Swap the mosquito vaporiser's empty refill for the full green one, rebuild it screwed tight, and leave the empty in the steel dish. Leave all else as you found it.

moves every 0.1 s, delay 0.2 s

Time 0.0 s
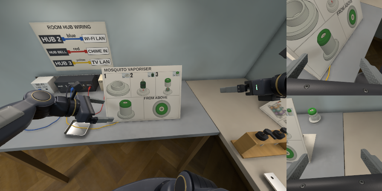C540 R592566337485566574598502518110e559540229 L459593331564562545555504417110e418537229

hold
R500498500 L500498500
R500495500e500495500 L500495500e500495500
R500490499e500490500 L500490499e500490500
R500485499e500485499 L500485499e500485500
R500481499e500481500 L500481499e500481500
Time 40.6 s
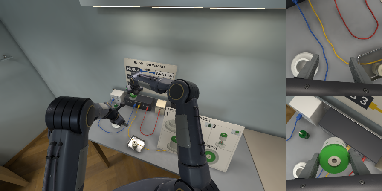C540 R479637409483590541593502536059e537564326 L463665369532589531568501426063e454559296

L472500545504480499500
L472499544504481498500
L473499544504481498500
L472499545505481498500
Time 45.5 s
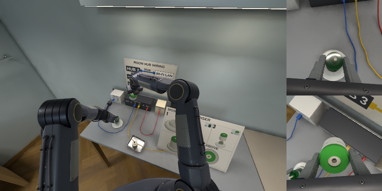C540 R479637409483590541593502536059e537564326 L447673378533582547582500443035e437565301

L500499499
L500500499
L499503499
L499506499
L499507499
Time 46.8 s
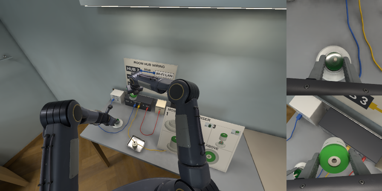C540 R479637409483590541593502536059e537564326 L447681378533582547582500442035e433570304

L500502499500500500540
L500502499500500500540
L500502499500500500540
L500502499500500501540
L500502499500500501540
L500502499500500500540
L500502499500500500540
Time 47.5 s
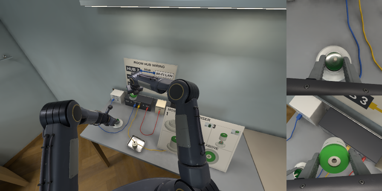C540 R479637410483590541593502536059e537564327 L447681379533582547582500442035e433570304

L500502499500500500540
L500499499500500500540
L500498498500500500538
hold
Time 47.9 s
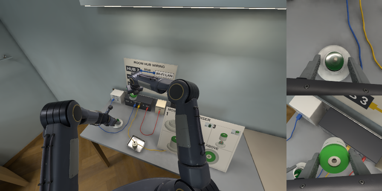C540 R479637409483590540593502536059e537564326 L447682378533582547582500442071e433570304

hold
hold
hold
L500500499
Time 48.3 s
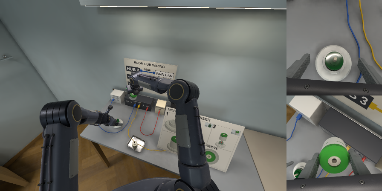C540 R479637409483590541593502536059e537564326 L447681378533582547582500442102e433570304

L501500499502502497500
R499500497499500500500 L501500499504505494500
R493503492497498498500 L501501499506509491500
R486506485495496496500 L502501500508511489500
R476511477492493494500 L502501500510511488500
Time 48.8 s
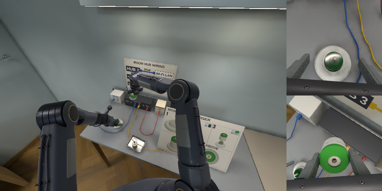C540 R478638408483591539593501536059e537564327 L447682378542577548577497437102e425573304

R470514471490491492500 L502500500511510488500
R467516468488490491500 L501501500511510488500
R467516467488490492500 L501503499511510488500
R468517467487490493500 L502507499512509488500e480535504
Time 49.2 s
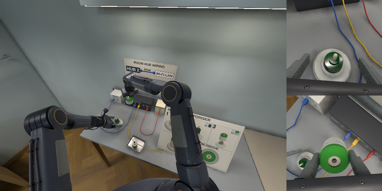C540 R469643399489596526589498546059e527569329 L448682379560563550567495426102e411583304

R468517468488490493500 L502510499512508489500
R469519469489491494500 L501511499510506491500
R471519471491493496500 L500508499507504493460
R479517478494496498500 L501504499504502496460
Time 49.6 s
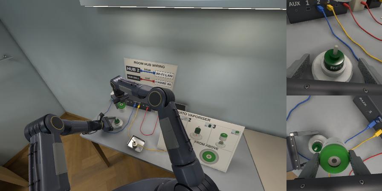C540 R455650385497600508581498559059e513579330 L448686379575543550556498417102e403597305

R487514486 L501501499501501499460
R494508493
R499502497
R501500499 L501499499500500500460
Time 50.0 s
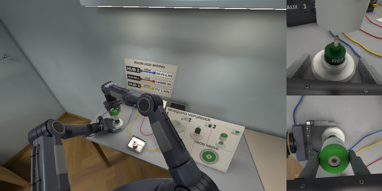C540 R446658377500600500578500563059e507584329 L448688379578537550554500416093e402601305

L501499499500500500490
L501499499500500500490
L501499499500500500490
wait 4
R502499499 L502498499
hold
hold
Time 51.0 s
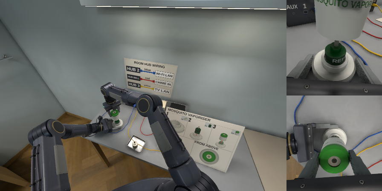C540 R446658377500600500578500563059e507584329 L448688379578537550554500416086e402601305

L501498500
hold
R501500499500499500500
R502505499500495500500
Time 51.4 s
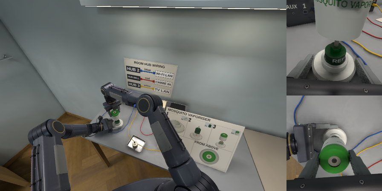C540 R446658377500600500578500563059e507584329 L449688379578537550554499416086e402601305

R503512499500492500500
R502520499500494500500
R501524499
R501523499
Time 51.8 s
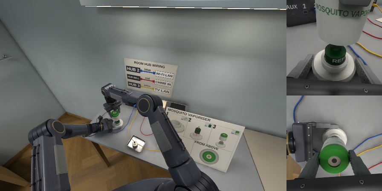C540 R447662377500600500573500569059e507586330 L449688379578537550554499416086e402601305

R501519499
R501514500
R502511499
R502509499
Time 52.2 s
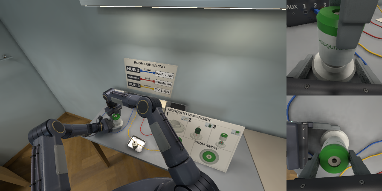C540 R447671377500600500572500569059e506590331 L449688379578537550554499416086e402601305

R501507499500502500500
R501504499500515500500
R501502499500531500500
R501501499500544500500
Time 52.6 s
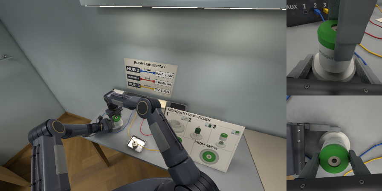C540 R447675378500600500575500567059e506591332 L449688379578537550554500416086e402601305

R501501499500553500500
R501501498500557500500
R501501498500558500500
R501501498500558500500
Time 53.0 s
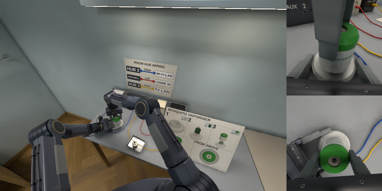C540 R447675378500600500600500507059e504590330 L449688379578537550554500416086e402601305

R500501498500557500500
R500501498500558500500
R500501499500557500500
R500501499500557500500
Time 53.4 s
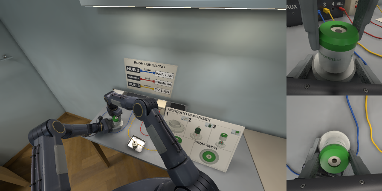C540 R447675378500600500572500431059e502588328 L449688379578537550554500416086e402601305

R500501499500557500500
R500500499501557500500
R500500499501558500500
R500500499500557500500
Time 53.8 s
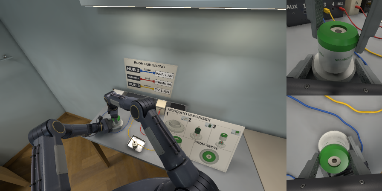C540 R447675378500600499498499400059e499587326 L448688379578537550554499416086e402601305

R501500499500557500500
R501500499500557500500
R501500499501558500500
R501499499501557500500
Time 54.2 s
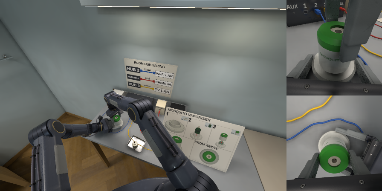C540 R447675378500600500425500434059e496587323 L449688379578537550554499416086e403601305

R501499499500558500500
R501499499500556500500
R501499499500557500500e489504493
R501499499501556500500
